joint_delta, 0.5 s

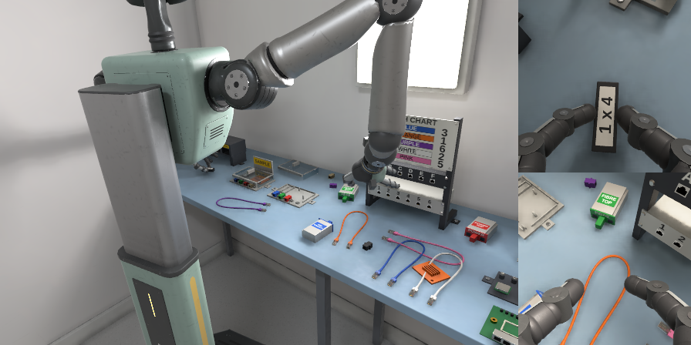R joints -13 122 -68 128 37 7 163, 344 -436 170, 61 35 -71, 50 -87 0, 34, tips 0 -27 145, 23 103 129, 0 25 147, -23 102 130. L joints 21 54 -24 77 -70 5 98, 528 342 36, 23 -59 -77, -96 -25 -9, 16, tips 0 19 145, 23 -89 139, 0 -15 147, -23 -90 139. Torso joints 842. Base. Camera -632 -690 660, 77 49 -40, 50 -86 -9

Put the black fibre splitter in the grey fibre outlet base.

R500500502499498500501501t500499500i500499500m500501500r500500500 L287528614877621328818485t500497499i500498499m500505498r500499499 B500500500
